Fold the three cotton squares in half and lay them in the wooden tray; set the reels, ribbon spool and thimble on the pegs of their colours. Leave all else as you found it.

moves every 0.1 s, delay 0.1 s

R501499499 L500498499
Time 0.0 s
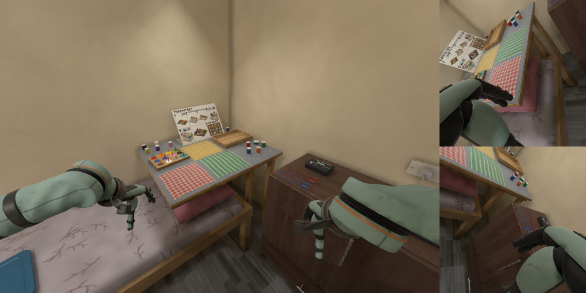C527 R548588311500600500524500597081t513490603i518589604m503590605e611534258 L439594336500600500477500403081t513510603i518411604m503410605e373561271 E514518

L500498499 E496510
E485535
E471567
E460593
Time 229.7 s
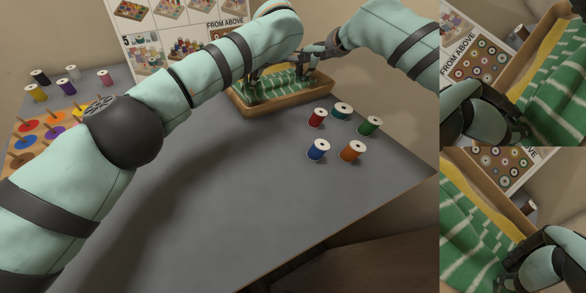C554 R561570371498600507467493594005t513530605i518547606m504547606e594536276 L520569357499600507517507402003t513469605i518454606m503454606e468538282 E500528

Rt500506499i500493498m500494499 Lt500495500m500506500
Rt500507500m500494499 Lt500496500i499504499m500504500
Rt501510497i499493498m500495498 Lt502483493i498512495m501506496
Rt503526488i498483492m501490494 Lt504468484i496522489m501512493
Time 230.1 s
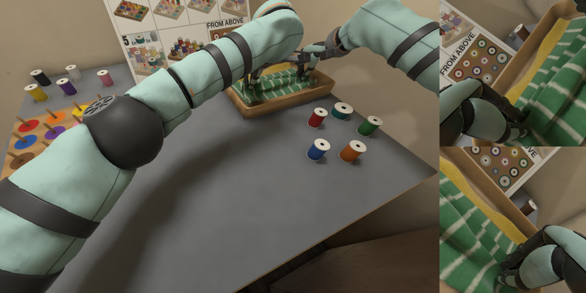C554 R561570371498600507467493594000t512531606i518543606m503543607e594536276 L520569357499600507517507402000t512468606i518457606m503459607e468538282 E500528

Rt505539477i496473485m502485491 Lt506459474i495528483m501516490
Rt507543473i496472483m501484490
R499499498
Lm501514491
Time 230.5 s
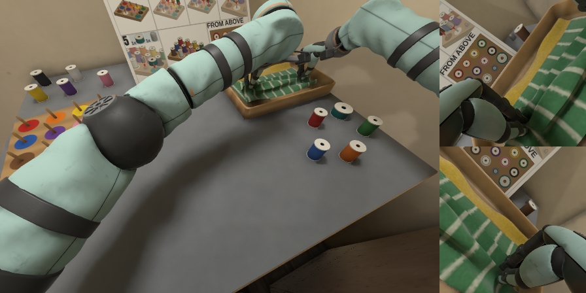C554 R561570371498600507467493594000t512532606i518541605m503542606e594536276 L520569357499600507517507402000t512467605i519459605m504460606e468538282 E500528

R499498499
hold
Rt506541474
hold
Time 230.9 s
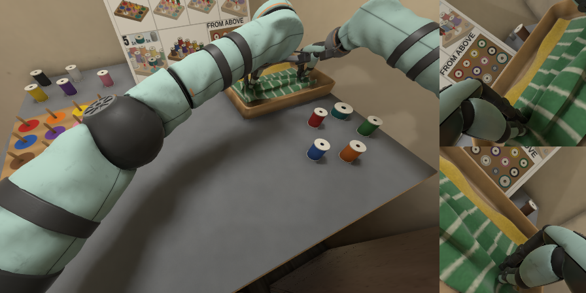C554 R561570371498600507467493594000t512532605i518541605m503542606e594536276 L520569357499600507517507402000t512466605i519459605m503460606e468538282 E500528

hold
R499495498 L498495497
R500490497 L499491497
R500486497 L499487496499500500500
R500484497500499501500e495493502 L499485495
R500484496 L499484495501501500500
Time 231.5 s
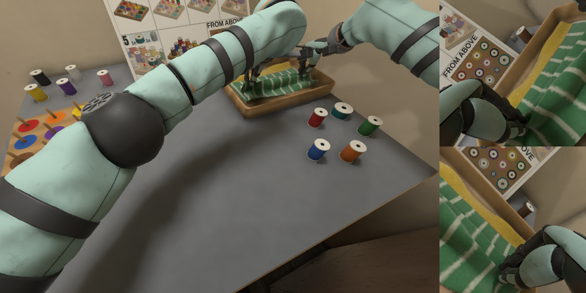C554 R561566370498600507467493594000t512532605i518541605m503542606e594534276 L520565357499600506517506402000t512466605i519459605m503460606e469535281 E500528

R500483496501500500500 L499483495
R500484496502500500500 L499484494502500500500
R500484496502500501500 L500484493
R500484496502500501500 L500484493502500500500e501491500
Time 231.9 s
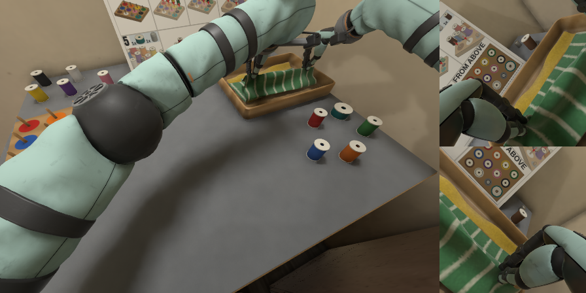C554 R562560369497600509466491594000t512532605i518541605m503542606e595531275 L521559356499600509516509402000t512466605i519459605m503460606e468533281 E500528

R501484496 L500484493502500501500
R500485495502500500500 L500484493
R500486495 L501484492502500500500
R500487496502500501500 L501486492
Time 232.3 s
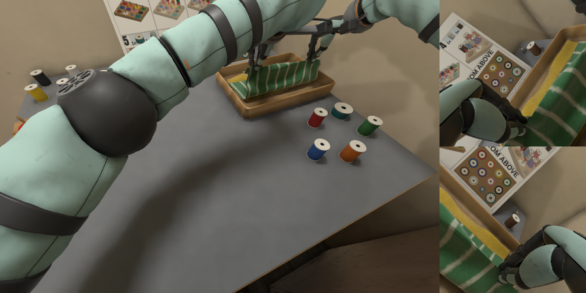C554 R562554368496599511466488593000t512532605i518541605m503542606e597529274 L522552354498599511516511402000t512466605i519459605m503460606e468529281 E500528

R500488497 L500488494501500500500
R500491497 L499491495501500500500
R499493497 L499493495
hold
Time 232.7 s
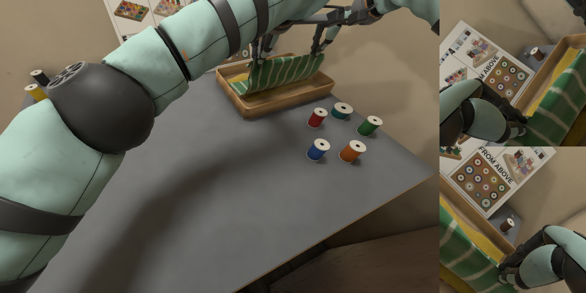C554 R563550368495599513467486593000t512532605i518541605m503542606e597528273 L522548352498599513516513402000t512466605i519459605m503460606e468527281 E500528

hold
R499499498501500500500
hold
hold
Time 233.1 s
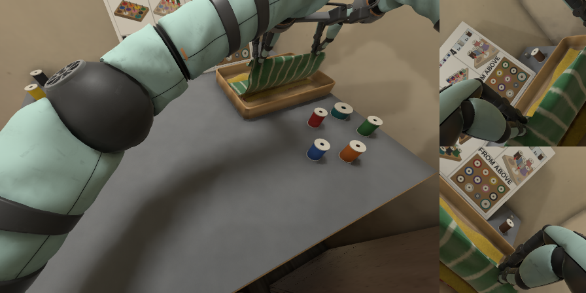C554 R563550367495599513466486593000t512532605i518541605m503542606e598528273 L523548352498599513516513402000t512466605i519459605m503460606e468527281 E500528

hold
R498492502501500500500 L497493500502500500500
R497487505503500501500 L496487503504500500500
R496482506505501502500 L495483504505500501500
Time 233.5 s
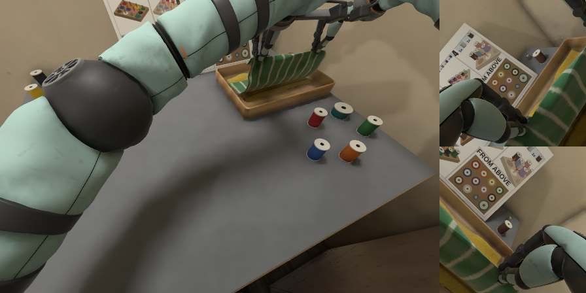C554 R562548369494599515466484593000t512532605i518541605m503542606e597527273 L522545353498599516516516403000t512466605i519459605m503460606e468526280 E500528

R496478506506501502500 L496480503506500501500
R496476505506500502500 L496477502507500501500
R497476503506500502500 L496477501507500501500
R498475500506500502500 L498476498507500501500
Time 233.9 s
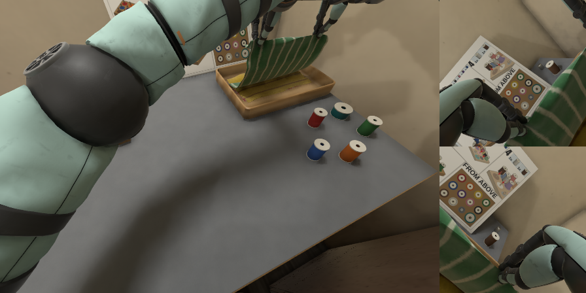C554 R561538372491597523468475591000t512532605i518541605m503542606e595525274 L521536355496597525516525405000t512466605i519459605m503460606e468522280 E500528

R500473497507500502500 L499474496507500501500
R501472494507500502500 L500473494507500501500
R502473492507500502500e506494494 L501473491507500501500
R502477490507500502500e509494492 L502478489507500501500e500491498
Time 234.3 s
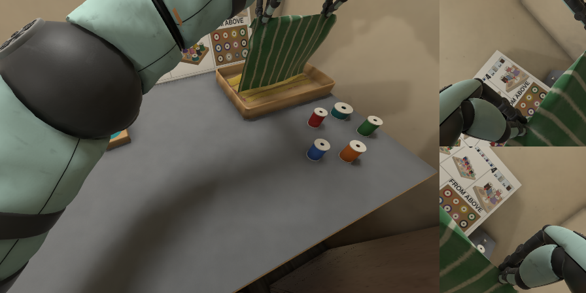C554 R562527371488594533469465588000t512532605i518540605m503542606e597522271 L522525354494594535515535408000t512466605i518459605m503460606e468518278 E500528

R503483488506500502500 L502483488506500501500
R505488485 L504489485504500501500
R506494482 L505494482
R508496479 L507496478
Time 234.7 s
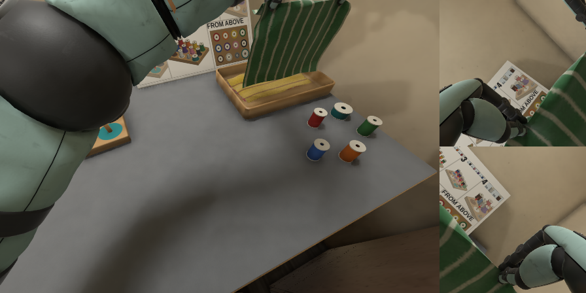C554 R564522365487591538469460586000t512532605i518540605m503542606e604521266 L524520348493591541515541410000t512466605i518459605m503460606e467516278 E500528

R509496476 L509497475
R509497474500500500500 L509497474
R509498474 L509498474
R510501474 L509502474
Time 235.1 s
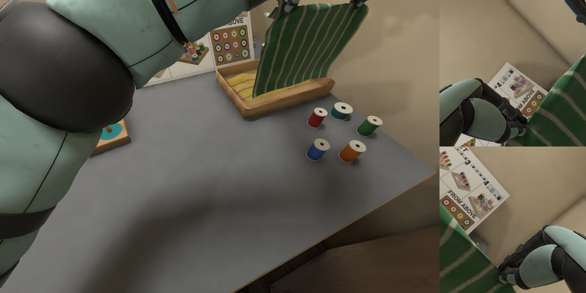C554 R568521356487591539469459586000t512532605i518540605m503542606e610521260 L528520339493591541515541410000t512466605i518459605m503460606e467516278 E500528

R509504475 L509505475
R507508482499500500500 L506509482499500500500
R504511489498500500500 L503511489498500500500
R500514495 L500514495
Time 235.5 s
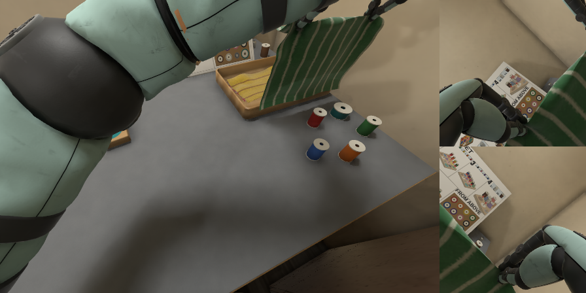C554 R572525347487591538470459586000t512532605i518540605m503542606e617521251 L532523331493591540515541410000t512466605i518459605m503460606e469518278 E500528

R499514498498500499500 L499515497498500499500e498507503
R499512499498500499500 L498512498498500499500
R499509499 L498508498498500500500
R499504499499500500500 L498505498
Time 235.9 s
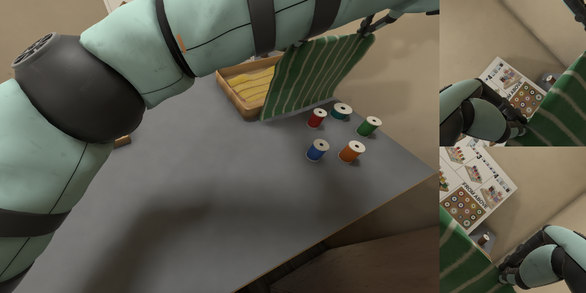C554 R572532347487592536469462587000t512532605i518540605m503542606e619523249 L532530330494593537515538409000t512466605i518459605m503460606e468522280 E500528

R499500499
hold
hold
hold
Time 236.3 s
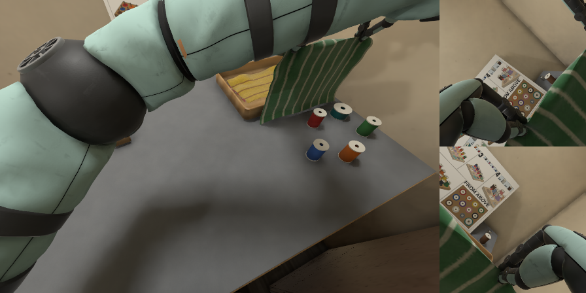C554 R572532347487593535469463588000t512532605i518540605m503542606e619523249 L532531330494593537515537408000t512466605i518459605m503460606e468522280 E500528

L499498499
hold
hold
hold
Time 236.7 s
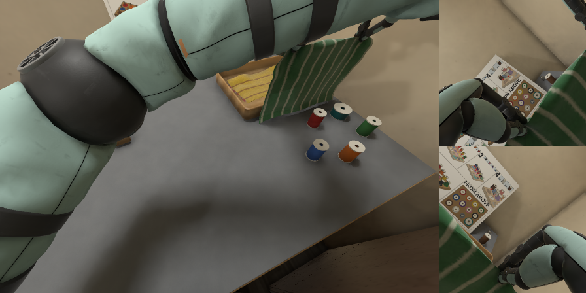C554 R572532347487593535469463588000t512532605i518540605m503542606e619523249 L532531330494593537515537408000t512466605i518459605m503460606e468522280 E500528

hold
hold
hold
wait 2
R497497503 L496498503
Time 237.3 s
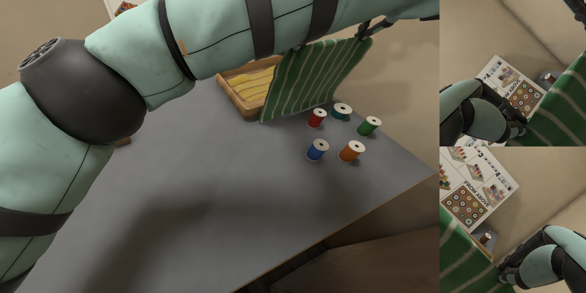C554 R572532347487593535469463588000t512532605i518540605m503542606e619523249 L532531330494593537515537408000t512466605i518459605m503460606e468522280 E500528

R495497508 L494498508
R493497513i496474484 L492498513
R491497516 L491498516
R490498517 L491498517
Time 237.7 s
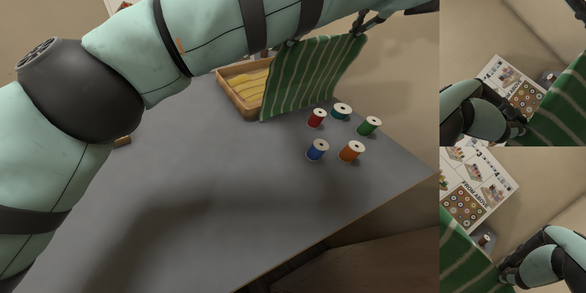C554 R569532353487593535469463588000t512532605i518540605m503542606e615524255 L529531336494593537515537408000t512466605i518459605m503460606e467522280 E500528

R491498516 L491498517501500499500
R491498516 L490499516
R491499517 L490500516
R491502517 L491503517
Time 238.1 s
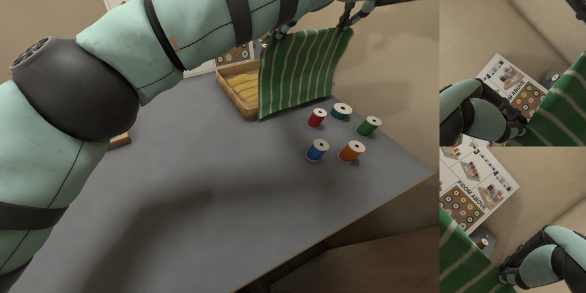C554 R566532361487593535469463588000t512532605i518540605m503542606e609525262 L526531344494593537515538409000t512466605i518459605m503460606e465523281 E500528

R491505517 L491505517
R491506516 L491506516
R491507516 L490508515
R491508515 L491509514
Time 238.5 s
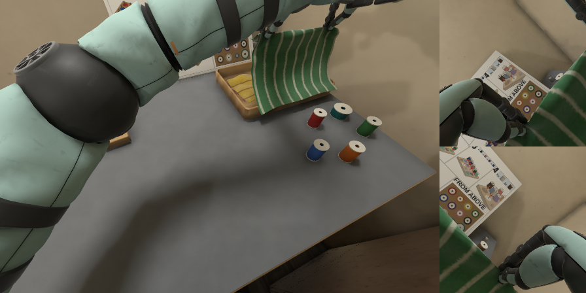C554 R563535368487593535469463588000t512532605i518540605m503542606e605526267 L523534351494593537515537409000t512466605i518459605m503460606e465524281 E500528

R491509515 L491508514
R492510515e484504513 L491510515
R492511514 L492512515
R493511513 L493513513
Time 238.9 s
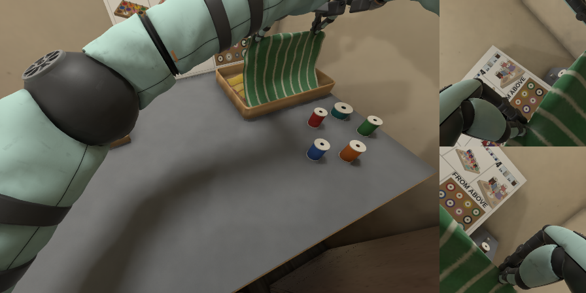C554 R559540375487593535469463588000t512532605i518540605m503542606e597527273 L519539359494593537515537409000t512466605i518459605m503460606e464526282 E500528

R494512511 L493513509
R495514507 L494514506e500506501
R496515504 L496515504
R497517502 L497517502
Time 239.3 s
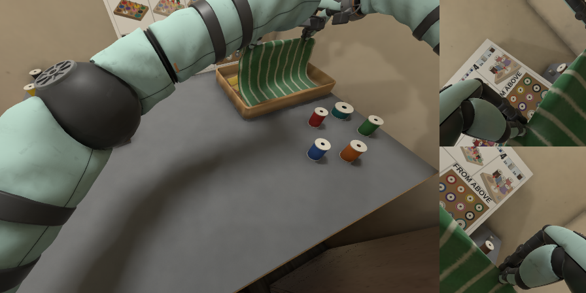C554 R557547380487593535469463588000t512532605i518540605m503542606e594531276 L518546364494593537516538409000t512466605i518459605m503460606e463529283 E500528

R498519501 L498519501
R498516501 L498517500
R499514500 L498514499
R499510498 L497510498
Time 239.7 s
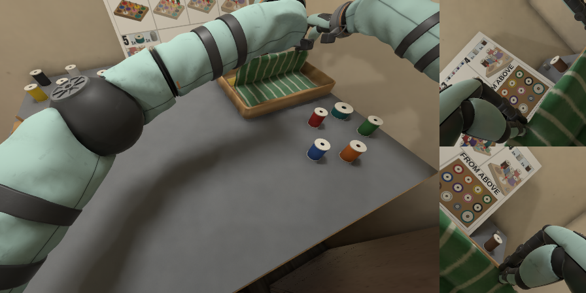C554 R557556381487593535469463588000t512532605i518540605m503542606e594535276 L517554365494593537515538409000t512466605i518459605m503460606e462534283 E500528

R499507497 L498507498
R499502498
L499500498
hold
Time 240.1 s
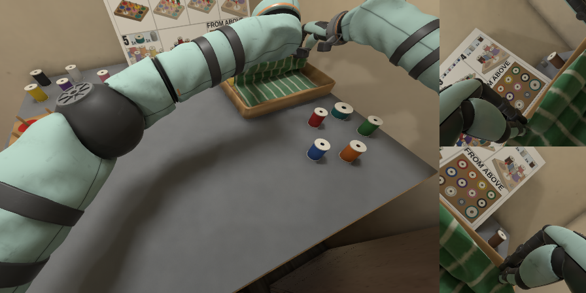C554 R557558381487593535469463588000t512532605i518540605m503542606e594536276 L517557365494593537515538409000t512466605i518459605m503460606e462535284 E500528

hold
R499492497501500500500 L499492496
R499486495 L499486495
R500480493501500500500 L500481493501499500500
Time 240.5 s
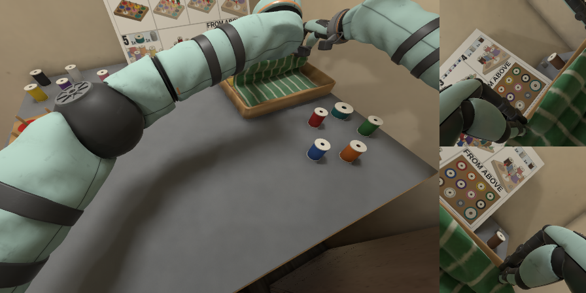C554 R557556380487593536469462587000t512532605i518540605m503542606e595535276 L517554364494593537515538409000t512466605i518459605m503460606e462534283 E500528

R501477492501500500500 L501477491
R502476491501500500500 L502476490501500501500
R502475491501500500500 L502476490
R502476490502499501500 L502477490502500500500e504487498
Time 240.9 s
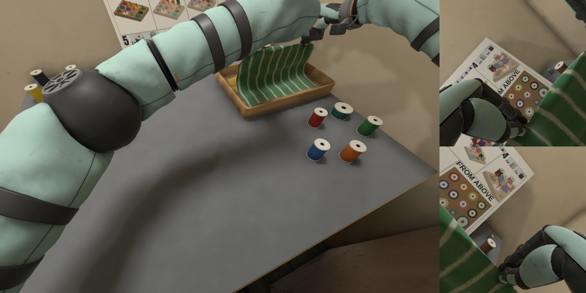C554 R558547378487592537469461587000t512532605i518540605m503542606e597532274 L518546361493592538516539409000t512466605i518459605m503460606e462531283 E500528

R502477490 L502477490
R503476489501500500500 L503476489
R503475489 L503476488
R503475488 L503476487501500501500
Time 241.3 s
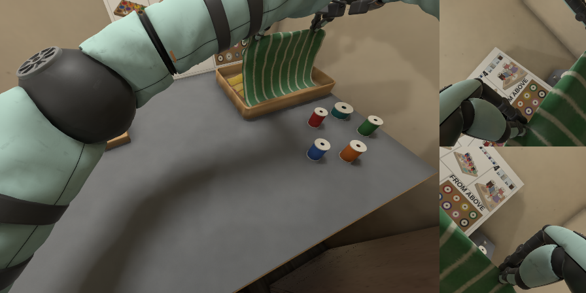C554 R560536373487591539469459586000t512532605i518540605m503542606e600527271 L520535357493591540516540410000t512466605i518459605m503460606e464524281 E500528

R503475487501500500500 L503475487
R505476486e504491495 L504476486
R504477485e504490494 L504477485
R505480485 L504481484501500500500
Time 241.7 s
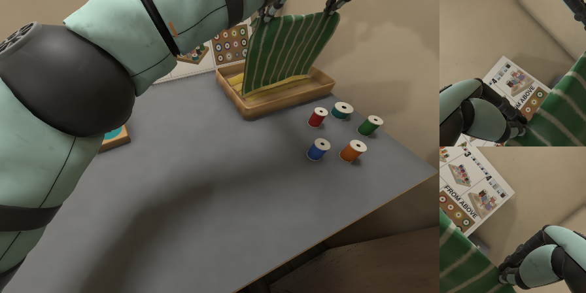C554 R562526368487591540469458585000t512532605i518540605m503541606e603523268 L523525352493591541515541410000t512466605i518459605m503460606e466519279 E500528

R505484484501500501500 L505484484
R506489482500500501500 L506489482
R508492480499500500500 L507492480
R508493478 L508494478499500500500
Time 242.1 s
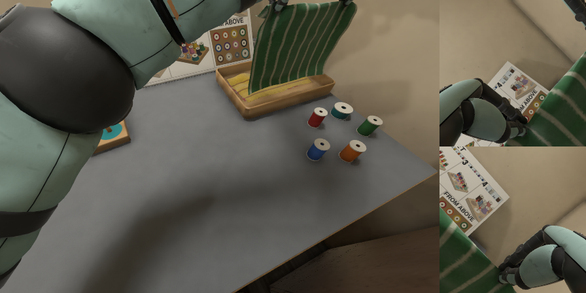C554 R565521361486591540469458585000t512532605i518540605m503542606e608521262 L526520344493591541515542411000t512466605i518459605m503460606e467517278 E500528

R509494477499500499500 L508495476
R509496476 L508496475499500500500e504497497
R508499476498500500500 L508500476e503494497
R508505478 L508505478498499499500e503496497
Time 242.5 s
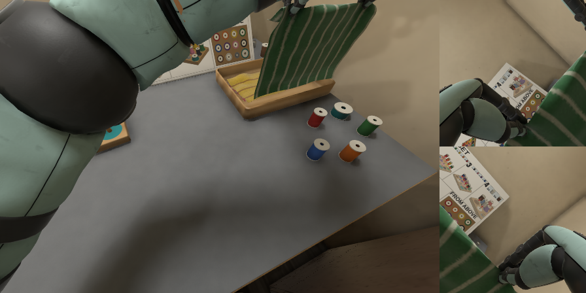C554 R570520351487591539469459586000t512532605i518540605m503542606e614520254 L530519335493591541515541410000t512466605i518459605m503460606e468515277 E500528

R507511482498500500500 L506511481e502502500
R504515489498499499500 L503516488498500500500
R500520496498499499500 L500520496497500500500
R498521500497500499500 L498521500497500499500
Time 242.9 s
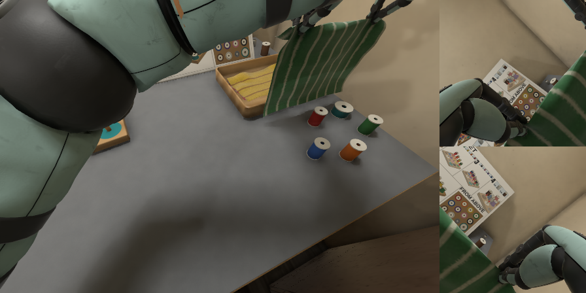C554 R572527346487592537468461587000t512532605i518540605m503542606e618522249 L532526329493592537516538409000t512466605i518459605m503460606e468517278 E500528

R498521502497500499500e499504504 L497521501497500499500
R496520506496500499500e496503508 L495521505496500499500
R494520509495500498500 L494520508495500499500
R494520511495500498500 L493520510494500499500
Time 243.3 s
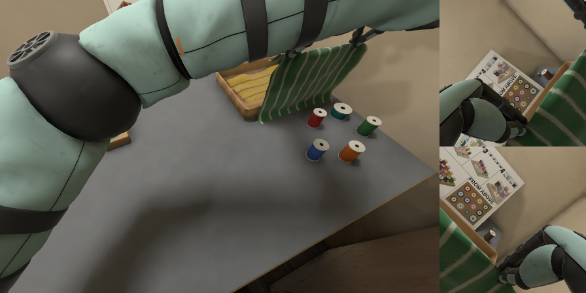C554 R571537348489594532468466589000t512532605i518540605m503542606e618523251 L531536332494594533516534407000t512466605i518459605m503460606e467522280 E500528

R493518512495500498500 L493519512494500499500
R493515513495501498500 L493516513494500499500
R492512515495501498500t507541474 L492512514495500499500
R490509517496500498500 L490509517496500499500
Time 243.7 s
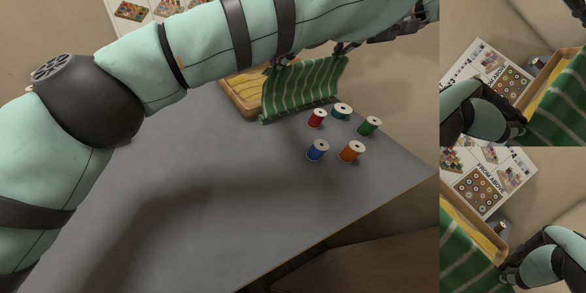C554 R568546355492597523467476591000t512533605i518541605m503542606e612526260 L528545339495597523517524404000t512466605i518459605m503460606e465527282 E500528

R489508519497500498500 L489508519496500499500
R491509519497500498500 L490509518497500499500
R492510517497500499500 L491511516498500499500
R492513514498501499500 L492514514498500499500
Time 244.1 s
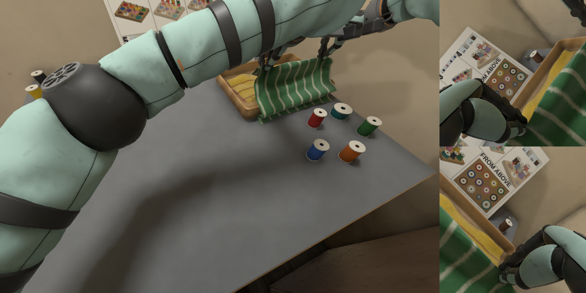C554 R564551363494598517466482592000t512533605i518541605m503542606e604528268 L525550347497598518517518403000t512466605i518459605m503460606e465529282 E500528

R493517512499501499500 L492517512498500500500
R495520509499500499500 L494519508498500500500
R496521506499500499500 L495522505
R496522504499500499500 L496523503499500499500
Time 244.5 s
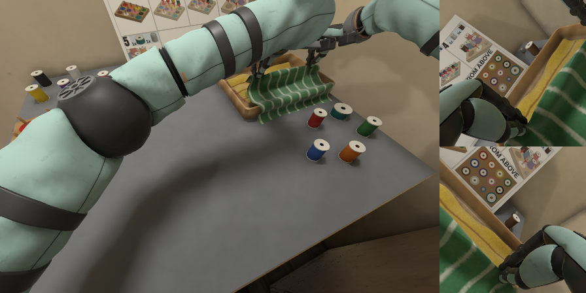C554 R562561368495599514466485593000t512533605i518541605m503542607e600533272 L523560352497599515517515403000t512466605i518459605m503460606e465534283 E500528

R497521503 L496521503
R496513505 L496513505
R495504508 L495505507
R494500508 L494500507
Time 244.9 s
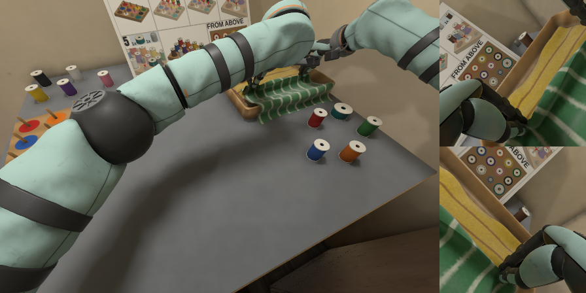C554 R561567371495599514466485593000t512533605i518541605m503542607e598536274 L522566354497599514517514403000t512466605i518459605m503460606e465537283 E500528

R495499507 L494499506
R497498504 L496499503
hold
hold
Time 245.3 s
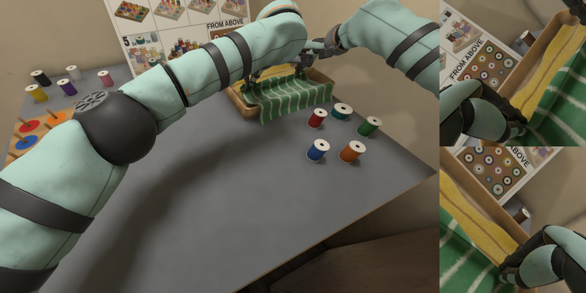C554 R560568374495599514466485593000t512533605i518541605m503542607e594536277 L520567357497599514517514403000t512466605i518459605m503460606e466537282 E500528

R499498498
L498498498
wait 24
R498498500 L498498499
R498497501501500500500 L497498501501501500500
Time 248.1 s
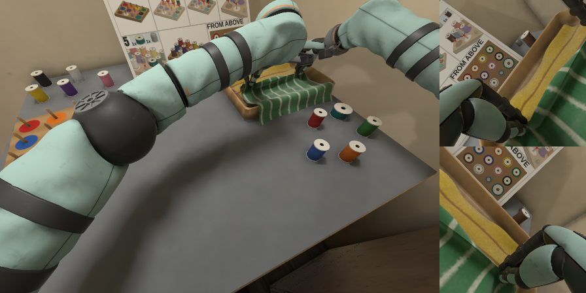C554 R560568374495599514466485593000t512533605i518541605m503542607e593536277 L520567358497599514517514403000t512466605i518459605m503460606e466537282 E500528

R497497503502500501500 L496498503503501500500
R497498504503501501500 L495498504503500501500
R497498504503501501500 L495498505503500501500
R497497503503500501500 L496498505504500500500
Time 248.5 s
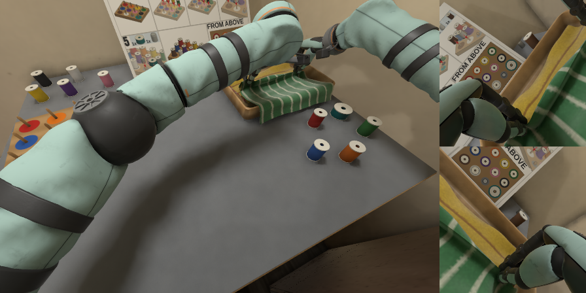C554 R559568376494598518467481593000t512533605i518541605m503542607e592537277 L519567360496598518516518403000t512466605i518459605m503460606e465537283 E500528

R497498503503500501500 L495499504504500500500
R496498504503500501500 L495498504503500500500
R496498503503500501500 L496498504503500500500
R497498502503501501500 L496498503503500501500
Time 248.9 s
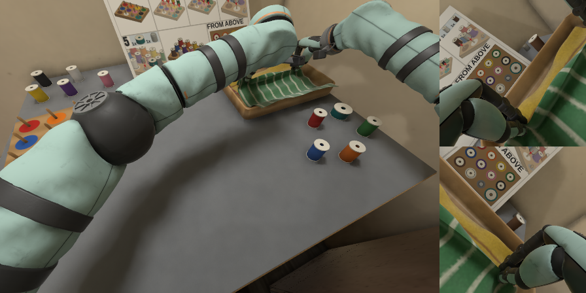C554 R558567379492597522467477592000t512533605i518541605m503542606e591538278 L518567363496597523516523404000t512466605i518459605m503460606e465537283 E500528

R498498501 L497498501
R498497500501500500500 L498498500502501500500
hold
R499498499
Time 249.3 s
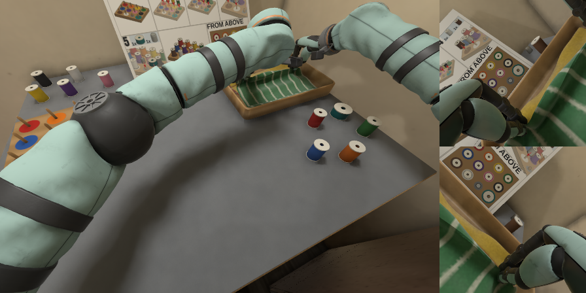C554 R557567380492597523468475591000t512533605i518541605m503542606e591538278 L517567365496597526515526405000t512466605i518459605m503460606e464538283 E500528

hold
hold
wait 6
Rt506536479i497478487m501487492 Lt506465480i496522487m501511493
Rt503517492i499495497m500499497 Lt503484492i498506496m500499497
